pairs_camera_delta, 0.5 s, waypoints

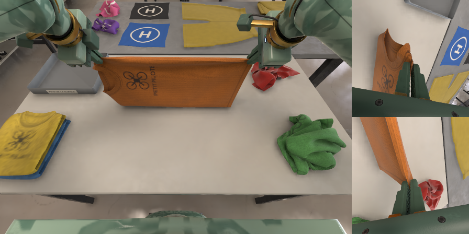R 221 -169 442, -1 4 100, 0 -100 4, 3. L -227 -172 441, 0 5 100, -1 -100 5, 5. Base. Head 0 56. Camera 512, 0 -56 -83

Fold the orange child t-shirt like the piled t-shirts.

R: position x=+1 y=+55 z=+11 rotation rx=-5.4 ry=+0.1 rz=+0.0 grip=-3 | L: position x=+0 y=+55 z=+11 rotation rx=-5.5 ry=-0.2 rz=+0.0 grip=+3 | base forward=+0 left=+0 turn_left=+0.0 | head pan=+0.0 tilt=+0.8
